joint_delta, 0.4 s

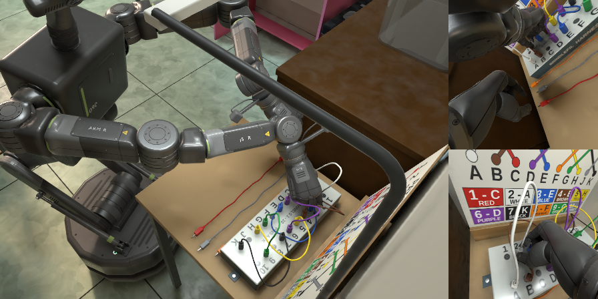R joints 96 -12 -91 28 46 -76 116, 750 4 70, 34 20 -92, 50 -87 0, 0, tips 13 36 125, 16 56 126, 6 46 64, -10 43 56, -22 42 51. L joints 106 34 -98 96 57 -70 48, 614 140 99, 8 25 -97, -96 30 0, 8, tips 16 -31 124, 16 -64 125, 6 -44 74, -10 -40 66, -22 -39 60. Torso joints 176. Base. Camera 714 -543 900, -24 57 -79, 92 39 0

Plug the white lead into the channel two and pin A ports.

R498492499487500500501501t503513495i502488494m500498503r500498504l500500503 L503487487503479481501501t500500500i500500500m500500500r500500500l500500500 B500500500
